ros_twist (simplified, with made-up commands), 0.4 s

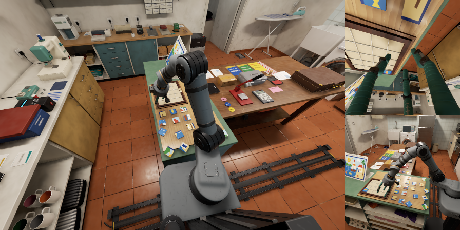R 661 153 81, 42 16 -89, -84 44 -31, 70. Base. Head -10 52. Camera 14 156 697, 60 -11 -79, -18 -98 0

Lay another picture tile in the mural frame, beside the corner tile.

twist: {linear: {x: -0.210, y: 0.009, z: -0.009}, angular: {x: 0.66, y: 0.44, z: -1.33}}
gripper: {position: 0.070}
cmd_vel: {linear: {x: 0.000, y: 0.000}, angular: {z: 0.000}}
head: {pan: 0.00, tilt: 0.00}
